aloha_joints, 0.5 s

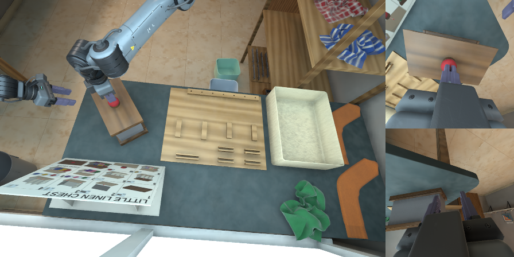R joints -32 33 -14 80 -53 -9 139, 62 -226 90, -9 61 -78, -99 -15 -1, 50. L joints 8 7 -63 87 -63 -78 44, 192 -49 183, 0 -1 -100, -99 -15 0, 3. Torso joints 716. Base. Camera 637 55 796, -32 21 -92, 39 92 7
[0.141, 0.121, -1.105, 1.522, -1.096, -1.360, 0.767, 0.04, -0.565, 0.573, -0.251, 1.398, -0.922, -0.163, 2.420, 0.53, 0.716, 0.000, 0.000, 0.000]

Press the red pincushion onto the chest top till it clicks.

[0.166, 0.138, -1.153, 1.498, -1.045, -1.322, 0.757, 0.07, -0.564, 0.572, -0.252, 1.395, -0.921, -0.163, 2.419, 0.53, 0.716, 0.000, 0.000, 0.000]
